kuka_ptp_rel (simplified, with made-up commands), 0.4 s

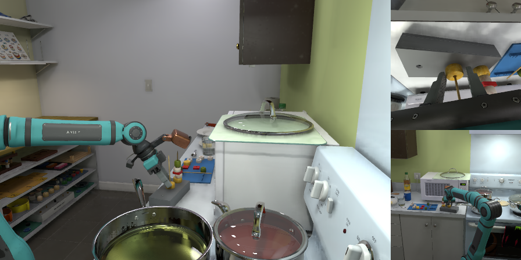R joints -29 -23 121 -15 53 28, 490 186 64, 53 6 -85, -12 99 0, 39. Base. Camera 642 -783 491, -5 97 -23, 100 5 -2

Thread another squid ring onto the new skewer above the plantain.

PTP_REL {A1 -11.43, A2 4.65, A3 -3.44, A4 -8.39, A5 3.14, A6 16.90}
GRIP(38.7)
